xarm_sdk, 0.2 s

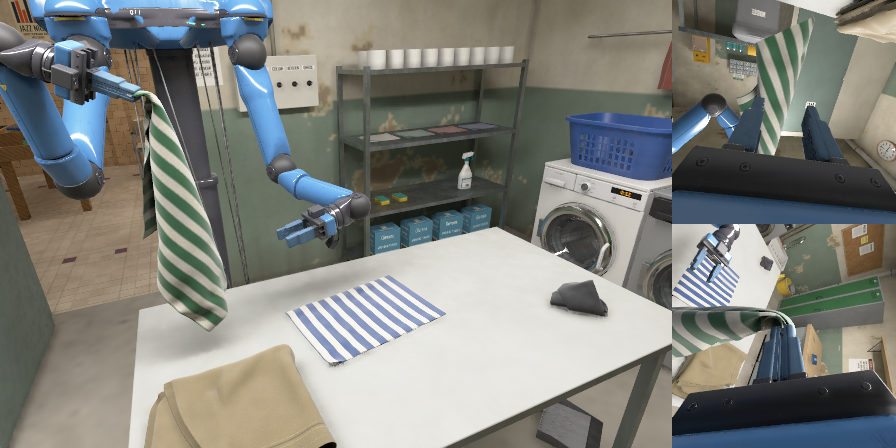R 536 -100 1429, 32 86 -39, 29 30 91, 2. L 505 177 1062, 16 -98 -15, 99 16 0, 45. Base. Camera 1386 -47 1476, -85 35 -39, 39 92 -3
right.set_servo_cartesian([535.7, -99.7, 1429.3, 113.2, -9.1, 155.7])
right.set_gripper_position(18)
left.set_servo_cartesian([505.1, 177.0, 1062.2, 179.4, 81.3, 98.7])
left.set_gripper_position(411)
base.move(0.0, 0.0, 0.0)

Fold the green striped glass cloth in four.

right.set_servo_cartesian([537.8, -98.1, 1429.6, 111.7, -13.6, 151.0])
right.set_gripper_position(0)
left.set_servo_cartesian([503.7, 175.3, 1062.8, 179.5, 81.3, 99.8])
base.move(0.0, 0.2, 0.0)
